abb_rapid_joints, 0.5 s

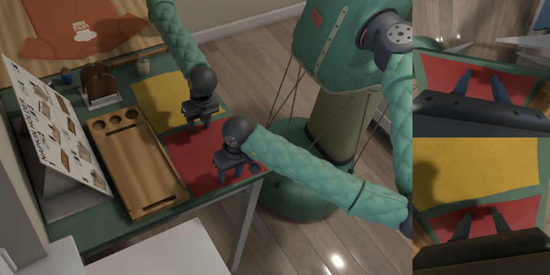R joints 84 23 -90 109 84 -90 -3, 662 79 13, 0 0 -100, -100 2 0, 45. L joints 70 59 -72 119 81 -95 -34, 666 290 13, 0 0 -100, 100 -3 0, 45. Torso joints 531. Base. Camera 1145 902 1129, -34 -54 -77, -88 46 6
T_ROB_R: MoveAbsJ [84.4,22.9,-89.6,108.8,84.0,-89.9,-2.7], vmax, fine, tool0;
T_ROB_R: g_MoveTo 45.2;
T_ROB_L: MoveAbsJ [70.2,59.4,-72.4,119.4,80.8,-95.1,-33.8], vmax, fine, tool0;
T_ROB_L: g_MoveTo 44.5;
Set_torso [531.4];
Set_base [0.0,0.0,0.0];

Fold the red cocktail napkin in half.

T_ROB_R: MoveAbsJ [84.8,22.7,-90.2,108.5,84.6,-89.1,-2.8], vmax, fine, tool0;
T_ROB_R: g_MoveTo 25.9;
T_ROB_L: MoveAbsJ [70.0,59.4,-72.2,119.4,80.9,-94.7,-33.5], vmax, fine, tool0;
T_ROB_L: g_MoveTo 26.8;
Set_base [-0.1,0.2,0.0];
